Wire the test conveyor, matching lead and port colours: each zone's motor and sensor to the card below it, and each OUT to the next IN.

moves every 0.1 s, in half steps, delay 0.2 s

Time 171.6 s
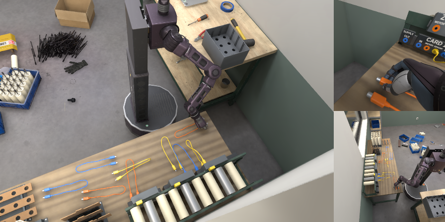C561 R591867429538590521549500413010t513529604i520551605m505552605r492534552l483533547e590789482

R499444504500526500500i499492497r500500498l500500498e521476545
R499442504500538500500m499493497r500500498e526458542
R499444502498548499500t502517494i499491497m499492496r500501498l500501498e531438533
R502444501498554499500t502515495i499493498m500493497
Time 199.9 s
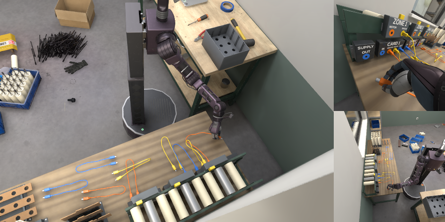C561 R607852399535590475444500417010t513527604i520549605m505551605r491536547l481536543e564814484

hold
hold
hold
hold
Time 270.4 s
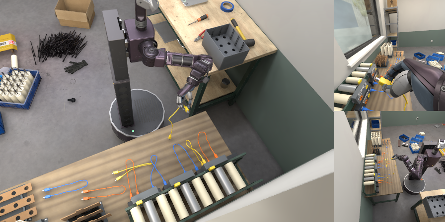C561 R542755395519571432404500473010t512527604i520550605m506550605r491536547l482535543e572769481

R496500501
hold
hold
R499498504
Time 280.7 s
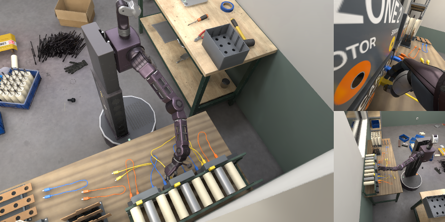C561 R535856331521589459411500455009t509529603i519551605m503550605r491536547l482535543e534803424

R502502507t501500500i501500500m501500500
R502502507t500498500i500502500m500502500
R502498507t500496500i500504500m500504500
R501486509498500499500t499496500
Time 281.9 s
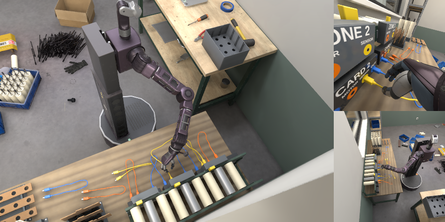C561 R529847346522588458411500454020t511523604i519555605m504555605r492535550l481534545e548797440

R458474585r500499504l500500502
R461478574r500500502
R467482563r500500501
R474486548l501500501
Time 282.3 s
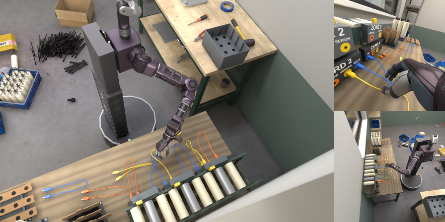C561 R521841363522588458411500454021t512522605i519556605m505556605r492534555l482533549e554794455

R482488536
R489494520
R495498509
hold
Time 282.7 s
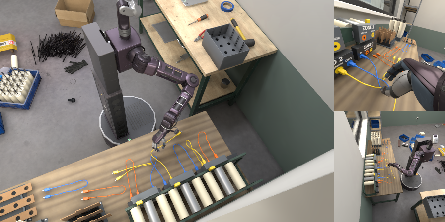C561 R516839372522588458411500454021t512522605i519556605m505556605r492534555l482533550e555794463

hold
R499496502
R499484502e501480496
R499468502e501464496
R497454501e501454496
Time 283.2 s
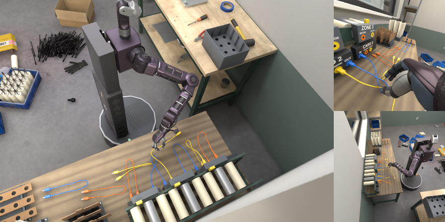C561 R516838373521588458411500454021t512522605i519556605m505556605r492534555l482533550e556794464

R497444501e501452496
R499448502e501454498
R499454502e501456498
R499460502e499460497
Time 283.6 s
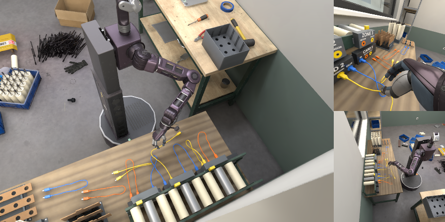C561 R516829373521588458411500454021t512522605i519556605m505556605r492534555l482533550e556786463

R497458501e499458497
R499454502e499456497
R499454502e499456497
R499458502e499458497
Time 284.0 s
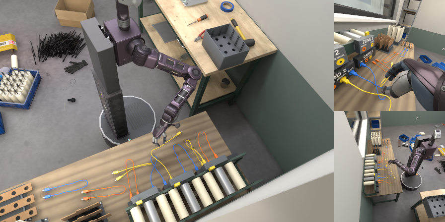C561 R516820373521588459411500454021t512522605i519556605m505556605r492534555l482533550e556777463

R497468501e497462497
Re499476497
hold
R499500502
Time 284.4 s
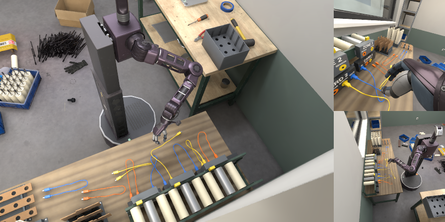C561 R516812373521588458411500454021t512522605i519556605m505556605r492534555l482533550e556768463

hold
R499496502
hold
hold
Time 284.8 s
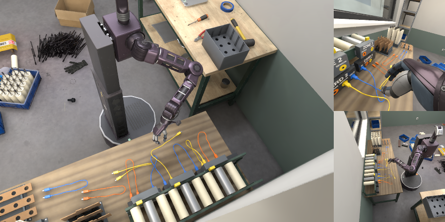C561 R516813373521588458411500454021t512522605i519556605m505556605r492534555l482533550e556767463

R494494498497500503500
R489486494492498510500
R482474490487496521500
R478462484479496531500
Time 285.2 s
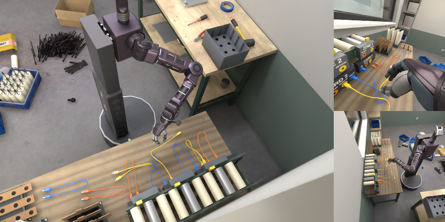C561 R515811372519588457411496454021t512522605i519556605m505556605r492534555l482533550e556768464

R475448479472494539500e481548521
R478432478466490548500
R484418478459484556500
R500406479452478562500
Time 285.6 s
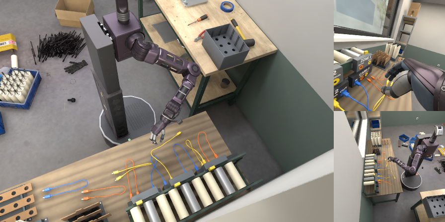C561 R510803368502583445417471453021t512522605i519556605m505556605r492534555l482533550e554774466

R521398486447470567500
R548398495445460573500
R577412510445452579500e412594526
R602438529447442584500e396594523
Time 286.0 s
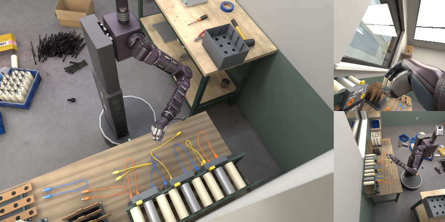C561 R512783363482556419449424459021t512522605i519556605m505556605r492534555l482533550e545788473

R621476548456432591500
R628524565467424594500e359586513
R620574577480420594500e347572505
R598612580500418578500e346554490
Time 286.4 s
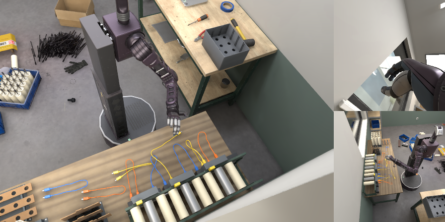C561 R534772369499518402518403482021t512522605i519556605m505556605r492534555l482533550e526807478

R571622572523420552500e360538471
R547606557545430523500e385522454
R530584543559446507500e409512445
R519572538567458501500e420504442
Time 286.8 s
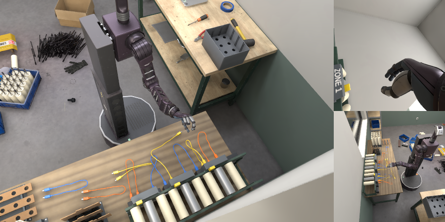C561 R554794384541531414564423502021t512522605i519556605m505556605r492534555l482533550e497818478

R510568535569468501500e428498443
R498568533572476506500e432492444
R488572532572484511500e433488447
R476570528569494514500e436484450
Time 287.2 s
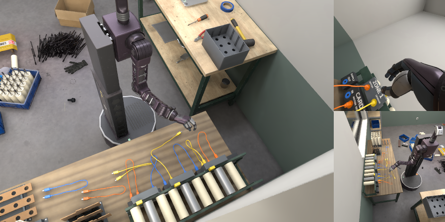C561 R558810393559564451566426484021t512522605i519556605m505556605r492534555l482533550e480819468

R469566524566502517500e441482454
R465562518561508520500e447478455
R460556514556512520500e451476457
R456552511550516521500e455476462
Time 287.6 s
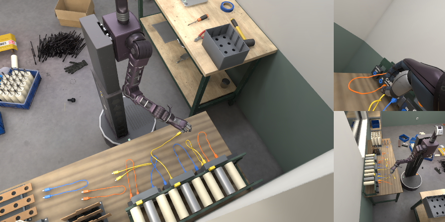C561 R553825399553584489573448456021t512522605i519556605m505556605r492534555l482533550e466816458

R456546507546518519500e461478466
R458540505538520519500e468478471
R461532502532520517500e470480476
R468526502525518514500e477482480
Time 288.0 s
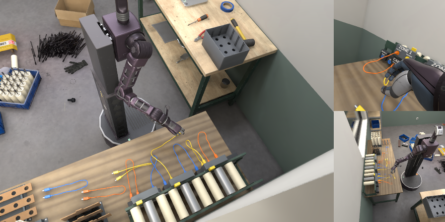C561 R543837401540590517571481432021t512522605i519556605m505556605r492534555l482533550e455811449

R472520501519514513500e482486484
R480516502513510511500e487488487
R487508502508508507500e492492491
R495502503
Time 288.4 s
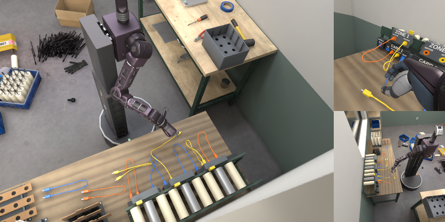C561 R537842402534590526565497424021t512522605i519556605m505556605r492534555l482533550e451808447

hold
hold
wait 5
R504520501
R504540501
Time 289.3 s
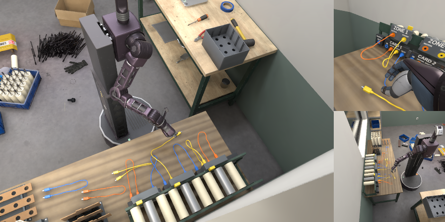C561 R536842402533590527563500422021t512522605i519556605m505556605r492534555l482533550e450807446

R508558507
R513562513
R516554516
R516540516
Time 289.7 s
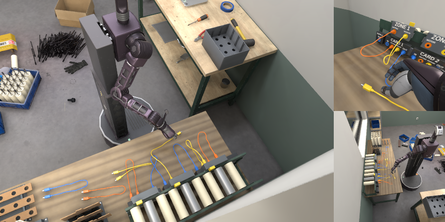C561 R536849402533590527563500422021t512522605i519556605m505556605r492534555l482533550e452808447

R511520512
hold
hold
hold
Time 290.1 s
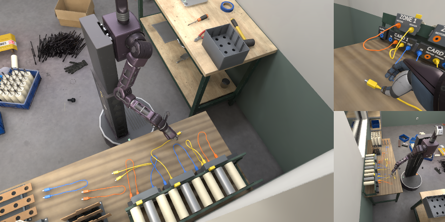C561 R539858405533590527563500422021t512522605i519556605m505556605r492534555l482533550e456811450

hold
R510506509
R518514516
R528522524500502500500
R533526528
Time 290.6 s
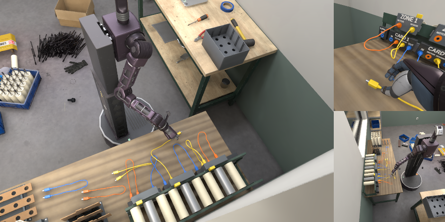C561 R540859405533590527563500422021t512522605i519556605m505556605r492534555l482533550e456811450

R528530524499502502500
R516532516
R508526509
R503518505
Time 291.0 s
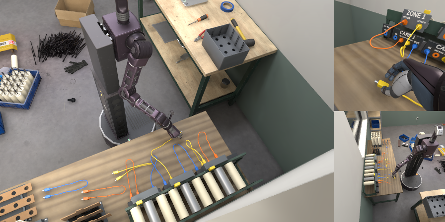C561 R546865410533590527562500421021t512522605i519556605m505556605r492534555l482533550e462814454

R501510503
hold
hold
Rt500506500i500495500m500496501
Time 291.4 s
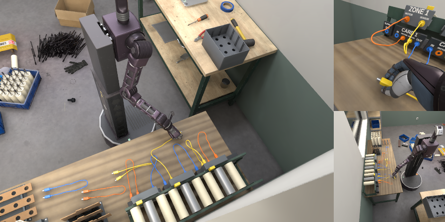C561 R547868410533591526562500421021t512522605i519556605m505556605r492534555l482533550e463815454

hold
Rt500506500i500495500
Rt500506500i500494500m500495500
Rt501501500i500499500m500494500
Rt501505498i500497499m500498499
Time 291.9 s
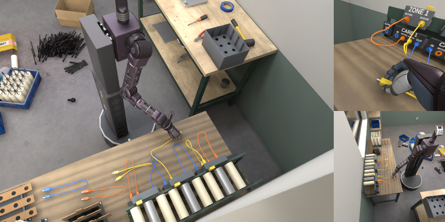C561 R547868410533591526562500421013t512527605i520552606m505553606r492534555l482533550e463815454

Rt502514495i499494497m499495497r500500499l500500499
Rt502522492i499490497m499492496r500500497l500500498
R499498502t502523491i498489496m499490496
R499484502l501500498
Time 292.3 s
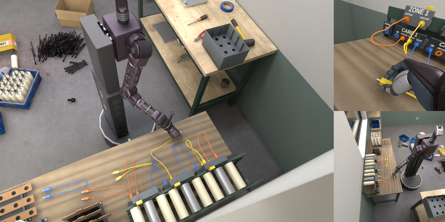C561 R547868410533591526562500421011t513528605i520551605m505552605r492534555l482533549e463815454

R498470499500502500500t502518493i498490496m500491496r500500498l501500498
R497460491498510499500t502515495i499492497m500493497r500500498e491498501
R494460481500518500500r500500498l500500498e490496497
R489466469500526500500r500500498l500500498e496498494
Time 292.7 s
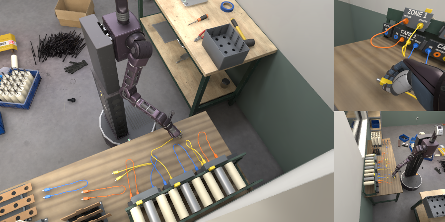C561 R546864410533591526561500421010t512529605i520551605m505552605r492534552l483533547e463815454

R486472460500532500500r500500498e499500496
R485476455500538500500e502500494
R484476453500540500500r500501498l500501499e509502499
R484478453498540499500e520508509
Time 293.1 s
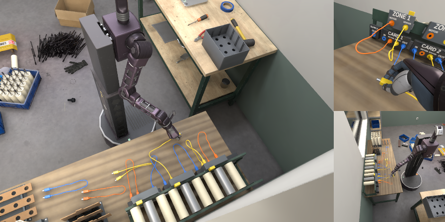C561 R544858402538591519544500410010t512529605i520551605m506552605r492534549l482533544e461814454

R486478453498540499500
R486478453500540500500t502516494i498491497r500501499l500501499
R486476453500538500500t503518493i498490497m499491496
R486478453498538499500t502516494i499491497m499492497
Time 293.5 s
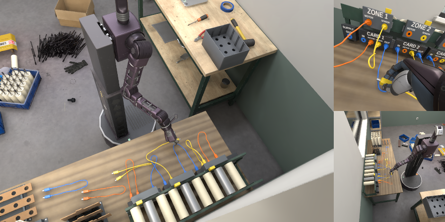C561 R541853392542590508517500401010t512529605i520551605m506552605r492535548l482534544e465815455

R486478453498540499500t503518493i499490496m499492496r499501499
R486478453500540500500t502516494i499491497
R486476453500540500500t502518493i498490497
R486476453500540500500t503521492i498490496m500491496
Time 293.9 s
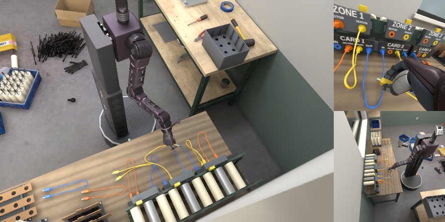C561 R537848380543590494486500401010t512529605i520551605m505552605r491536547l482535543e476818456

R486476453497538501500t502519493i498490497m500492497e562498491
R486476453497538501500t502516494i498491497m500493497
R486478453500540500500
R486478451500540500500t502518493i498490496m500492496
